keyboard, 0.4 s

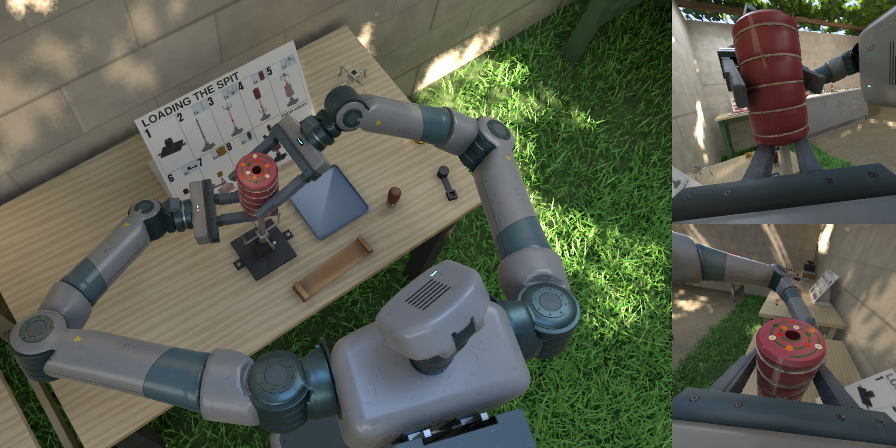R -96 1265 602, -73 46 -51, -57 0 82, 87. L -53 1343 620, 98 -2 17, 17 0 -98, 30. Base. Camera 2338, 6 92 39, 100 -6 0

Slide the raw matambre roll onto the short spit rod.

R> z17 L> a31 f45 s5 e3 x1
